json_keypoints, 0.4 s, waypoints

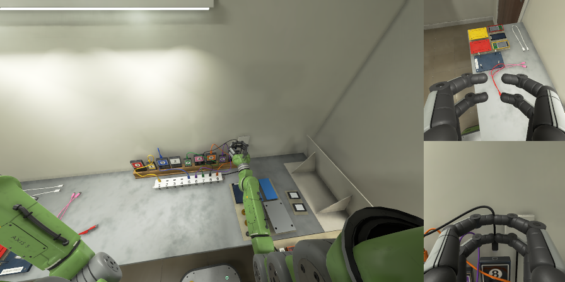R 670 -243 225, 99 -3 13, -3 -100 0, 0, tips 19 -5 129, 18 5 129, -18 8 131, -18 -7 131. L 356 589 327, 16 62 -77, 97 -26 0, 21, tips 18 18 131, 18 -18 130, -18 -18 131, -18 18 131. Base. Camera 114 -12 806, 71 -11 -69, -15 -99 0
{"right": {"points": [551.1, -239.5, 209.6, 670.2, -232.6, 225.5, 669.7, -252.6, 225.4], "thumb": [19.3, -4.8, 129.2], "index": [18.4, 5.0, 129.2], "middle": [-18.4, 7.8, 130.9], "ring": [-18.4, -7.2, 131.0]}, "left": {"points": [336.2, 514.6, 419.3, 375.4, 583.7, 327.1, 336.2, 594.1, 327.2], "thumb": [18.5, 18.2, 130.5], "index": [18.4, -18.4, 130.4], "middle": [-18.4, -18.0, 130.6], "ring": [-18.4, 18.4, 130.6]}, "base": [0.0, 0.0, 0.000]}

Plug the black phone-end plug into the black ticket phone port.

{"right": {"points": [556.5, -240.3, 197.8, 675.6, -233.7, 214.2, 675.0, -253.6, 214.2], "thumb": [18.2, 16.2, 111.2], "index": [18.4, -26.0, 100.2], "middle": [-18.4, -25.2, 98.9], "ring": [-18.4, 25.8, 98.9]}, "left": {"points": [336.2, 514.6, 419.3, 375.3, 583.7, 327.0, 336.3, 594.1, 327.1], "thumb": [18.5, 19.0, 131.1], "index": [18.4, -18.2, 130.3], "middle": [-18.4, -17.8, 130.5], "ring": [-18.4, 18.2, 130.4]}}
